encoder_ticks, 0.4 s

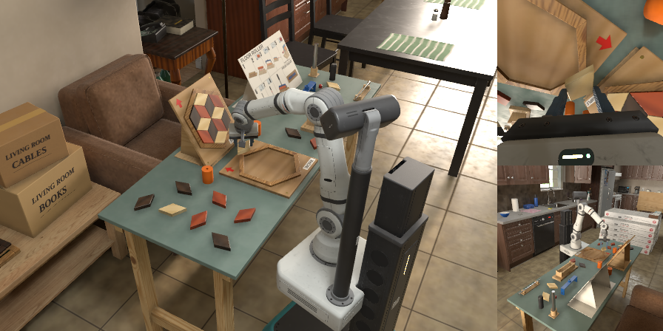R joints -1 9 112 -27 44 62, 566 -65 108, 31 -31 -90, 70 72 -1, 50. Torso joints 302. Base. Camera -551 1069 1179, 56 -58 -60, -72 -69 0
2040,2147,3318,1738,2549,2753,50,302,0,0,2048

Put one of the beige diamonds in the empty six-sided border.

2088,2168,3366,1702,2470,2768,40,302,0,0,2048
